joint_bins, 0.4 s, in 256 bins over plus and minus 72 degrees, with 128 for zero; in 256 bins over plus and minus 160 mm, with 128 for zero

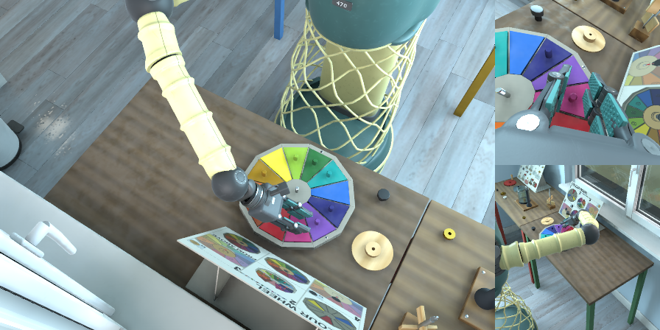R joints 94 18 65 83 -28 -43 99, 755 187 873, -25 72 -64, 94 33 0, 31. Torso joints 639. Camera 1171 336 1977, -39 -28 -88, -53 85 -4

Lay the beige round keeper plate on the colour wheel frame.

138 119 119 139 132 159 151 93 128
